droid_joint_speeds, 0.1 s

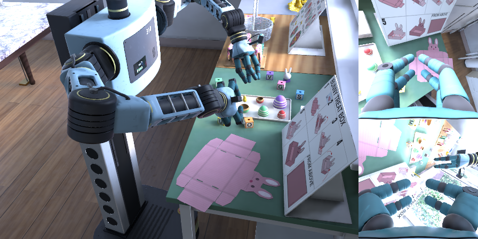R joints 112 53 -123 124 -46 18 106, 422 -7 1033, 14 83 -54, -35 55 76, 23, tips 19 -20 109, 19 20 109, -19 20 109, -19 -20 109. L joints 79 94 -88 138 -97 44 -52, 416 222 992, 46 -44 -77, -22 -90 38, 7, tips 19 8 131, 19 -15 131, -19 -14 131, -19 14 131. Torso joints 713. Base. Camera 647 -873 1648, -35 72 -60, 92 39 -7

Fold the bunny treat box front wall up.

[-0.28, -0.55, -0.06, -0.06, 0.64, -1.34, -1.32, 0.79, 0.000, 0.000, 0.000, 0.000, 0.000, 0.000, 0.000, 0.000, 0.000, 0.000, 0.000, 0.000, -0.01, 0.00, -0.01, 0.01, -0.03, -0.02, 0.02, 1.00, 0.000, 0.000, 0.000, 0.000, 0.016, 0.000, 0.000, 0.017, 0.000, 0.000, -0.017, 0.000, 0.003, 0.000, 0.000, 0.00]
